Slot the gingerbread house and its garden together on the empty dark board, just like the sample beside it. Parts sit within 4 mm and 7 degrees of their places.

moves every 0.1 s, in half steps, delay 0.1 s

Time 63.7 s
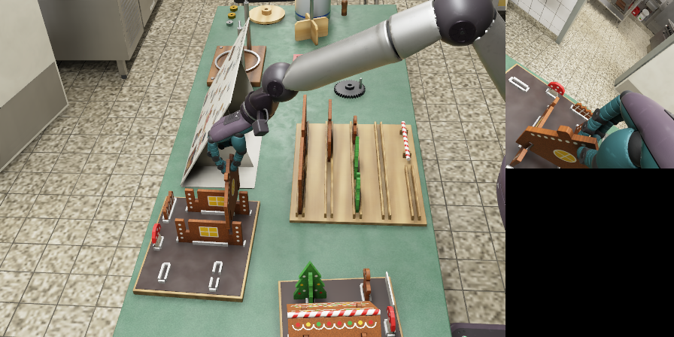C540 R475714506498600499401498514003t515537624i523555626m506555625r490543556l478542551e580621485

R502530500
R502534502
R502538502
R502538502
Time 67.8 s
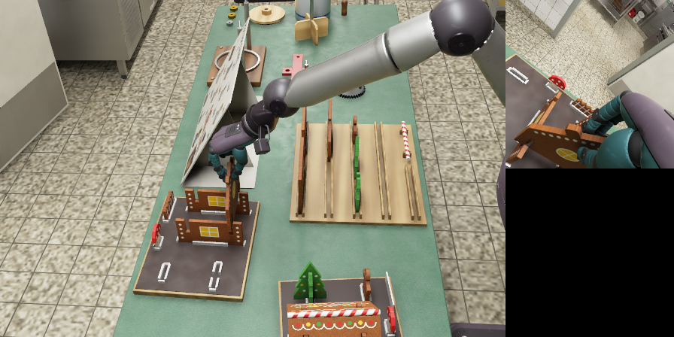C540 R475719505497600508401496514003t515537624i524554626m506555625r490543556l478542551e578623480

R502538502
R502536502
R502538500
R502538500
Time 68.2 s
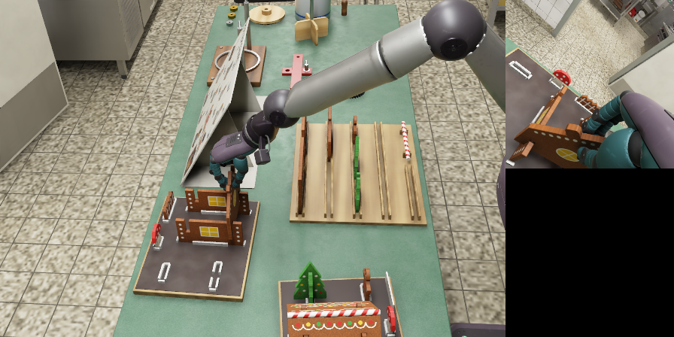C540 R475726505498600508401496514003t515537624i524554626m506555625r490543556l478542551e576626481

R502536500
R504530502
R504522502
R502512502
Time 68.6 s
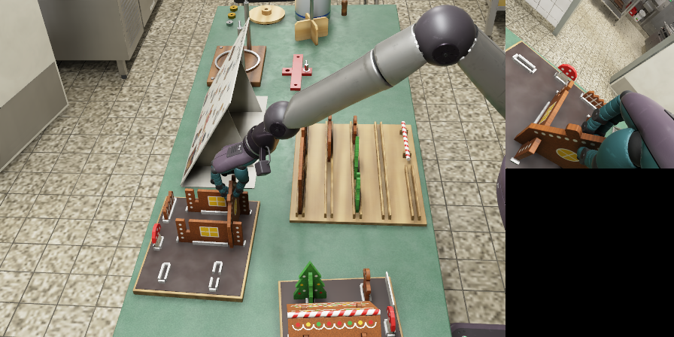C540 R475732505498600508401496514003t515537624i524554626m506555625r490543556l478542551e573628482

hold
hold
hold
Rt503510497i499494498m500496498
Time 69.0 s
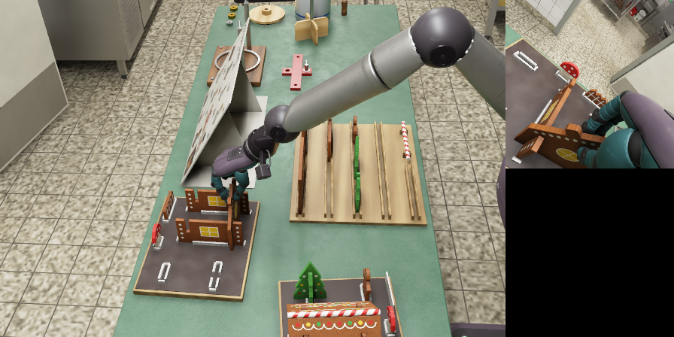C540 R475734505497600508401496514004t515536624i525555626m506556625r490543556l478542551e572629482

Rt501503499i500498499m500499499
Rt500499500i500501500m500501500
Rt500497500i500503500m500503500
R502500500t500495500i500505500m500505500
Rt500490500i499513499m500510500r500500503l500498503
Rt500493500i499510499r500499504l500499503
Ri499506500r500498507l501498506
